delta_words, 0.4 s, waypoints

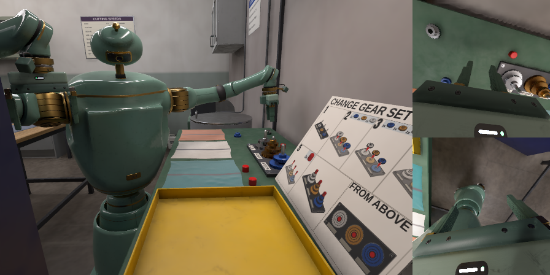R -401 102 556, 0 100 0, -81 0 -58, 110. L 317 201 1094, 10 100 1, 4 0 -100, 38. Base. Camera 322, 0 26 97, 100 1 0

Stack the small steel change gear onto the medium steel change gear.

L right 29 down 21 away 128 tipaway 0 B500500500
